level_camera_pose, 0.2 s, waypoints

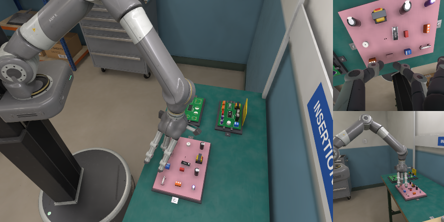R -11 729 505, -11 99 -2, -53 -8 -84, 23, tips 0 -24 176, 30 124 157, 0 22 178, -30 125 157. Camera 811, -3 73 69, 100 4 0
R497682376489599498447492416023t500500500i500500500m500500500r500500500

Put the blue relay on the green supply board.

R496682372490600500424493435023
